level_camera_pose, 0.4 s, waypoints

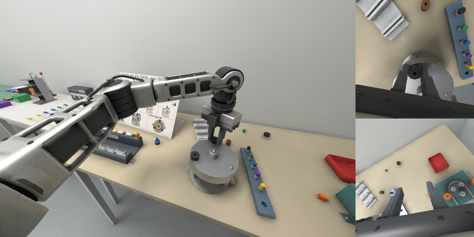R 430 89 209, 30 82 49, 81 5 -58, 50. L 133 286 323, 0 100 -1, 64 0 -76, 26. Base. Head 19 32. Camera 404, 0 52 85, 100 0 0
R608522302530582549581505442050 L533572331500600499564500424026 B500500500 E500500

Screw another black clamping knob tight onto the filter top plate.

R607522302 L533568331500600499564500424040
